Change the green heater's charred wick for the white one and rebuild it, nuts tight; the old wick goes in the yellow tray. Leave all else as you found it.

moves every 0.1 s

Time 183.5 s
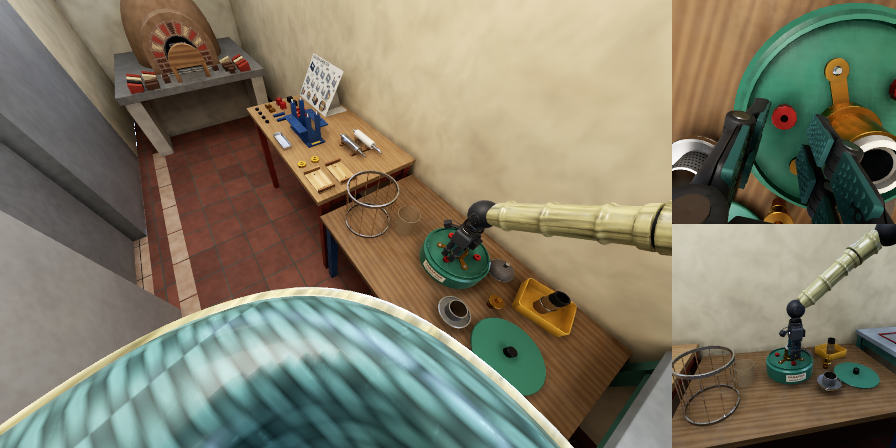C553 R619685359500600500584500555036e651549275

hold
hold
R499509500
R499518500
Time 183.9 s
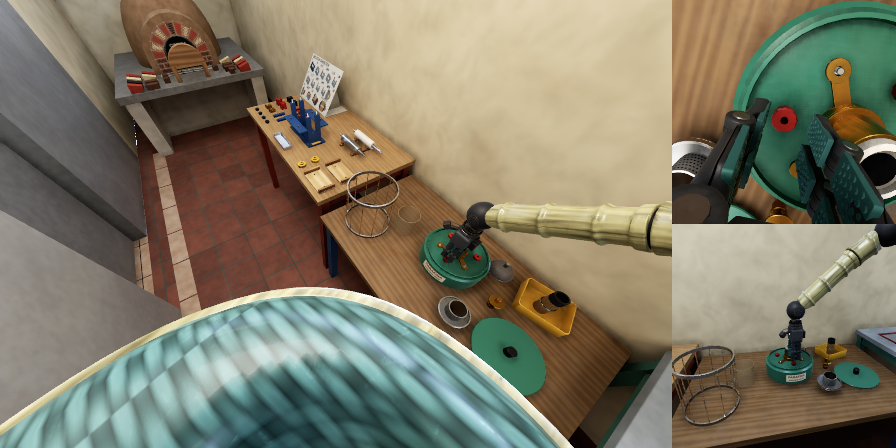C553 R619688359500600500584500555036e651550276

R499521500
R500520500
R500517500e500516503
R500514500e501514501
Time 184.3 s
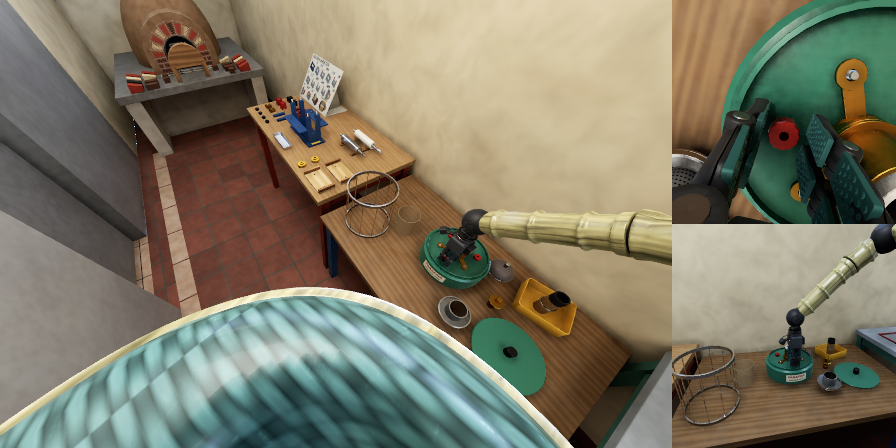C553 R619696359500600500584500555036e650556278

R500509499e500507501
Re499502502
hold
R499499500500500500480
